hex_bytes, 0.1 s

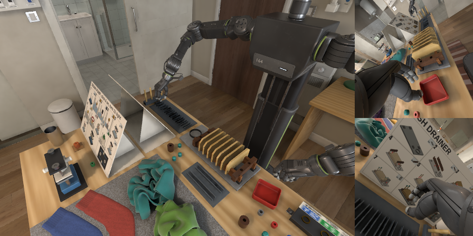R -100 599 890, 1 100 3, -82 2 -57, 20, tips 13 23 104, 20 55 106, 5 55 105, -8 33 55, -18 33 50. L 369 591 361, -1 100 0, 91 1 -41, 25, tips 13 -21 105, 20 -57 106, 6 -58 105, -9 -34 55, -18 -32 50. Base. Camera 734, -1 65 76, 100 2 0

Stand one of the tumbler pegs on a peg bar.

6DE84E8017FC8118DBC108008008008008008008008008008008008008008008008027FC7FF800800800B14800800800800800800800800800800800800800800800800800800
